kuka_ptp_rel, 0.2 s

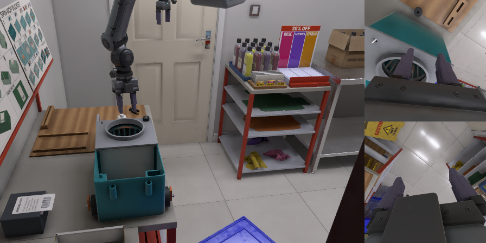R joints 101 49 -118 95 -70 6 136, 502 -329 389, 0 0 -100, 0 -100 0, 94. L joints 30 94 -88 114 -42 -20 -108, 147 515 216, -13 8 -99, -52 -85 0, 46. Torso joints 753. Base. Camera -586 1430 795, 41 -78 -48, -88 -48 4

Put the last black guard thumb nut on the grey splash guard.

L: PTP_REL {A1 0.96, A2 -3.40, A3 1.80, A4 -3.00, A5 -4.55, A6 -1.26, A7 -4.58}
